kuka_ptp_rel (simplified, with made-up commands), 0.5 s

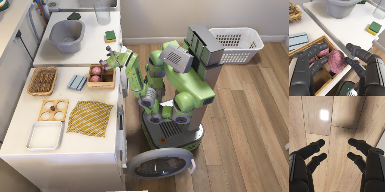R joints 104 -25 31 100 132 132 38, 9 -482 208, -1 -3 -100, 99 -17 0, 50, tips 18 -33 146, 18 33 147, -18 33 147, -18 -33 146. L joints -30 72 77 21 102 -158 160, 432 -146 981, 33 -75 -58, -87 -47 12, 38, tips 18 27 147, 18 -27 147, -18 -26 146, -18 27 147. Torso joints 139. Base. Camera 584 843 1914, -22 -57 -79, -93 36 0

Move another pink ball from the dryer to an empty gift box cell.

R: PTP_REL {A1 -0.02, A2 0.34, A3 -0.56, A4 0.42, A5 -0.26, A6 0.36, A7 -0.23}
R: GRIP(50.6)
L: PTP_REL {A1 -0.24, A2 0.86, A3 0.34, A4 -2.71, A5 -3.34, A6 2.91, A7 -3.08}
L: GRIP(38.2)
L: SET_middle({middle_x 0.0, middle_y -1.5, middle_z 0.6})
